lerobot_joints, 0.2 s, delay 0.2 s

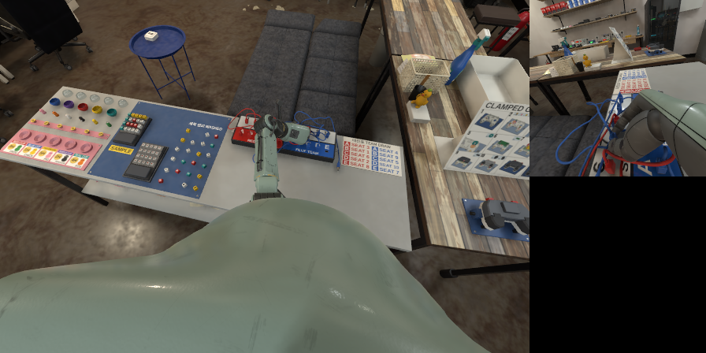R joints -14 27 65 -49 -74 136, 775 0 64, 69 -4 -72, -15 -99 -8, 2, tips 17 39 149, 22 66 151, 8 54 75, -14 52 67. Torso joints 616. Base. Camera 92 14 847, 46 11 -88, 23 -97 0
{"j1.pos": -13.9, "j2.pos": 26.7, "j3.pos": 64.9, "j4.pos": -48.5, "j5.pos": -73.8, "j6.pos": 135.9, "grip.pos": 2, "thumb_x.pos": 17.4, "thumb_y.pos": 39.3, "thumb_z.pos": 148.8, "index_x.pos": 22.1, "index_y.pos": 66.1, "index_z.pos": 150.8, "middle_x.pos": 8.5, "middle_y.pos": 54.2, "middle_z.pos": 75.5, "ring_x.pos": -13.5, "ring_y.pos": 52.1, "ring_z.pos": 67.5, "t1.pos": 616.3, "forward.pos": 0.0, "left.pos": 0.0, "turn_left.pos": 0.0}

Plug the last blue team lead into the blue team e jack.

{"j1.pos": -13.8, "j2.pos": 26.3, "j3.pos": 64.9, "j4.pos": -48.4, "j5.pos": -73.2, "j6.pos": 137.6, "grip.pos": 0, "thumb_x.pos": 21.8, "thumb_y.pos": 61.5, "thumb_z.pos": 141.4, "index_x.pos": 25.3, "index_y.pos": 44.0, "index_z.pos": 141.8, "middle_x.pos": 8.4, "middle_y.pos": 53.8, "middle_z.pos": 75.3, "ring_x.pos": -13.4, "ring_y.pos": 52.1, "ring_z.pos": 67.6, "t1.pos": 616.2, "forward.pos": 0.1, "left.pos": 0.0, "turn_left.pos": 0.0}
